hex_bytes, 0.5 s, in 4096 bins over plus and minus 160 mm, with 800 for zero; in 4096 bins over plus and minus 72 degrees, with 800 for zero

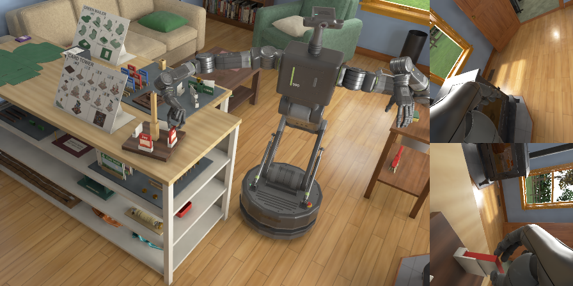R -120 1066 1514, -21 77 -61, 94 -1 -33, 21, tips 15 29 124, 24 65 126, 7 65 125, -10 40 65, -21 38 58. L 836 889 1428, 0 100 0, -11 0 99, 96, tips 15 12 123, 21 -106 124, 4 -106 125, -13 -107 122, -28 -104 102. Base. Camera 1183, 4 60 80, 100 -7 0

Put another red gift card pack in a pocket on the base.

63A80A5E9800800800BDE8007F17FF8008198008008198008018118107F7811819800800800800800800000800800800800800800800800800800800800800800800800800800
